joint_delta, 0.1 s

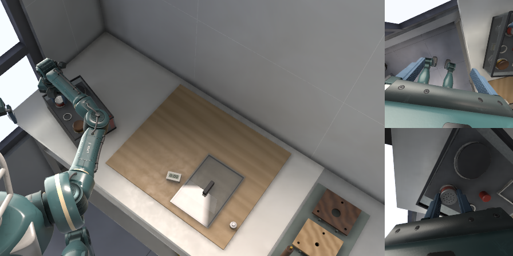R joints 80 31 -72 59 76 -96 53, 599 -264 886, 0 0 -100, -47 -88 0, 37. L joints 108 5 -91 75 -73 95 -109, 463 -42 1028, 0 0 -100, 0 -100 0, 110. Torso joints 335. Base. Camera -525 -370 2386, 46 -21 -86, -36 -93 3

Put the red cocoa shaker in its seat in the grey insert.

R495500500499498505499497 B500500500
